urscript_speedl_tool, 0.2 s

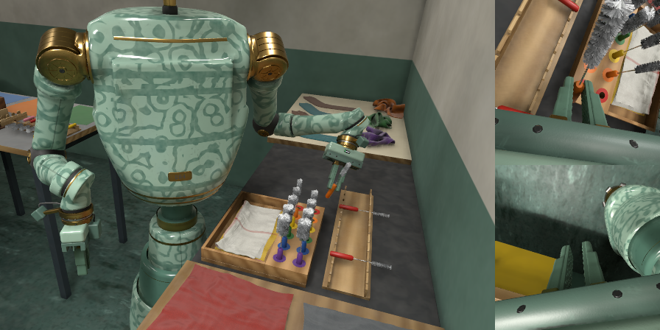R -352 600 671, 2 99 -13, -18 13 97, 15. L 282 518 963, -30 79 -54, -95 -27 14, 13. Base. Camera 646, 2 43 90, 100 -5 0

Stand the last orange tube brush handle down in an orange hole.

speedl(in_tool([0.000, 0.000, 0.000, 0.00, 0.00, 0.00]), a=5) # right
rq_move(220) # right
speedl(in_tool([0.045, 0.054, 0.050, -0.07, 0.32, 0.53]), a=5) # left
rq_move(234) # left
set_base([0.000, 0.000, 0.00])
